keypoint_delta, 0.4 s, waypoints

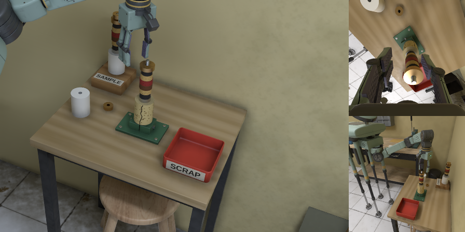R -38 673 1061, 0 100 0, 82 0 58, 53. Camera 920, 7 64 77, 99 -10 0

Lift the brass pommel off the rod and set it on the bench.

R534467475490500517509500482
